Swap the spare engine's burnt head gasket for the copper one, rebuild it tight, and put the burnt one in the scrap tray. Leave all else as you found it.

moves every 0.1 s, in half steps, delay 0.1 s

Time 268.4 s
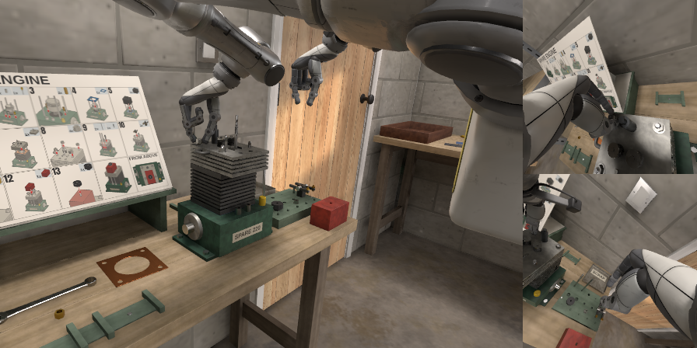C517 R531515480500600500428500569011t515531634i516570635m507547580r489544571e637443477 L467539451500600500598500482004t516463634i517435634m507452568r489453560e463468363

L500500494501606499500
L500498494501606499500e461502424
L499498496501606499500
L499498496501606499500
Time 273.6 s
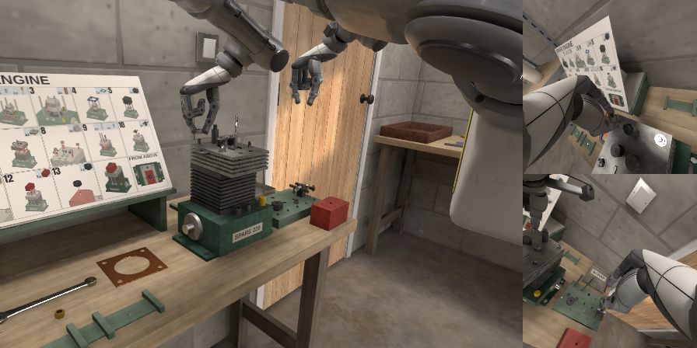C517 R531515480500600500428500569011t515531634i516570635m507547580r489544571e637443477 L467533450500600500599500511002t516462634i517436635m507452572r489455564e469462368

Rt501504499i501496499 L489482483t499496499
Rt500501500i500499500 L478470471t499496499
L470474462500508500500t499496499
L466484455500518500500t499496499
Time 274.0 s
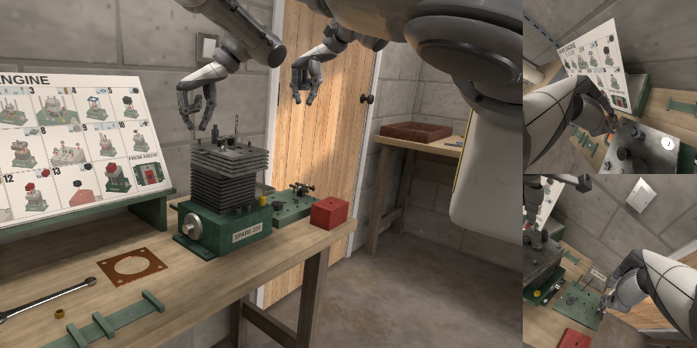C517 R531515480500600500428500569007t516534634i517567635m507547580r489544571e637443477 L465530448500600500599500511002t516462634i517436635m507452572r489455564e467460365

L458492444500528500500t499496499e455488427
L452500432500536500500t499494498i501506498e450490409
L451510422500538500500t499493498i501507497m499500499r500500499e448498395
L450524415500538500500t499492498i501508497m500500498r500499498
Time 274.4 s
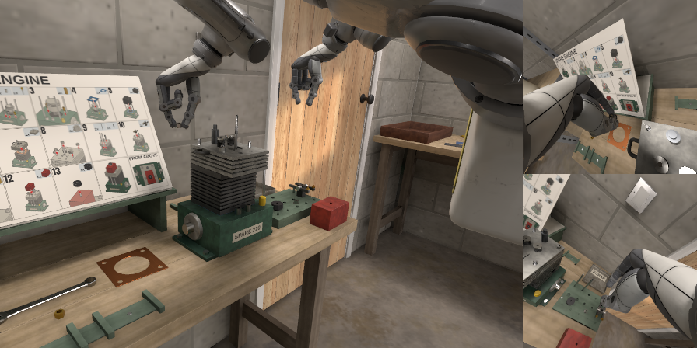C517 R531515480500600500428500569009t516532634i516568636m507547580r489544571e637443477 L456528437500600500600500491002t516462634i517436635m507452572r489455564e457457350

L456540412501534499500t499491497i501509497m500500497r500499497
L463558414500532497500t499490497i502510497
L468566414499528499500t499490497
R497498497500502500500 L471570414500526500500t499490497m500499499e478536407
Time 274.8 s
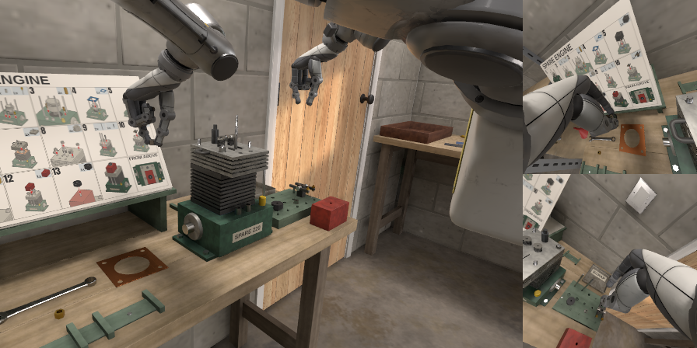C517 R531515480500600500428500569009t516532634i516568636m507547580r489544571e637443477 L446538417500600500593500463001t517462634i517437635m507452569r489454561e446463321

R486500494500508500500 L473570416501526499500t499490497e484536405
R471504489500514500500 L471570414501526499500t499490497e491536409
R454508483501524499500 L470572416501526499500t499490497e495538408
R441512479501530499500 L471570417501526499500t499490497e501534414
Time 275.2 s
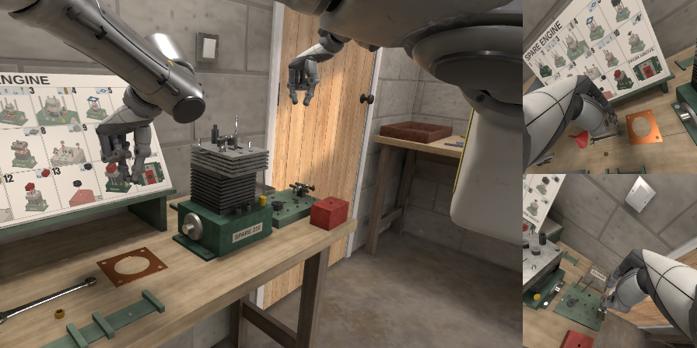C517 R528515479500600499432500573009t516532634i516568636m507547580r489544571e632442478 L441551402500600500586500448002t517462634i518437635m507451568r489454561e444468306

R434512480500534500500 L474570426500526500500t499490497
R433512478500534500500 L478568439500526500500t499490497
R433512478501536501500 L484566454501516499500t499490497
R433512478503536500500 L490562469501506499500t499490497
